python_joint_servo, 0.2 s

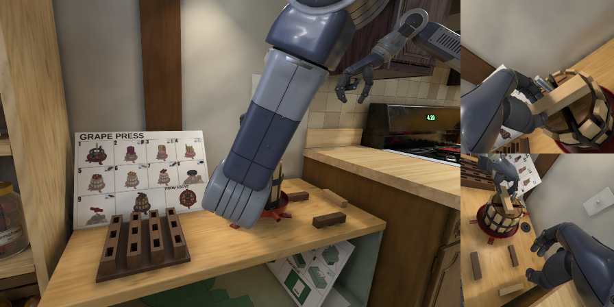R joints 73 78 -59 120 95 -86 0, 387 -210 402, 0 1 -100, 71 71 0, 29, tips 15 25 124, 24 69 125, 7 68 125, -10 40 66, -22 39 59. L joints 32 23 -66 120 -7 -91 37, 457 89 253, 17 0 -98, -98 1 -17, 21, tips 15 -29 125, 23 -65 125, 6 -65 126, -10 -43 56, -22 -42 51. Torso joints 661. Base. Camera -131 421 383, 90 -38 -23, -38 -92 4
right.servo_j([1.273, 1.356, -1.028, 2.089, 1.656, -1.494, -0.006])
right.gripper.move(0.029)
right.move_thumb(0.015, 0.025, 0.124)
right.move_index(0.024, 0.069, 0.125)
right.move_middle(0.007, 0.068, 0.125)
right.move_ring(-0.010, 0.040, 0.066)
right.move_little(-0.022, 0.039, 0.059)
left.servo_j([0.554, 0.401, -1.145, 2.100, -0.118, -1.596, 0.639])
left.gripper.move(0.021)
left.move_thumb(0.015, -0.029, 0.125)
left.move_index(0.023, -0.065, 0.125)
left.move_middle(0.006, -0.065, 0.126)
left.move_ring(-0.010, -0.043, 0.056)
left.move_little(-0.022, -0.042, 0.051)
torso.move(0.661)
base.move(0.000, 0.000, 0.000)

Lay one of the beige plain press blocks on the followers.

right.move_little(-0.021, 0.039, 0.059)
left.servo_j([0.548, 0.419, -1.127, 2.087, -0.082, -1.605, 0.632])
left.gripper.move(0.006)
left.move_thumb(0.017, -0.052, 0.117)
left.move_index(0.022, -0.055, 0.122)
left.move_middle(0.006, -0.053, 0.121)
left.move_ring(-0.011, -0.043, 0.056)
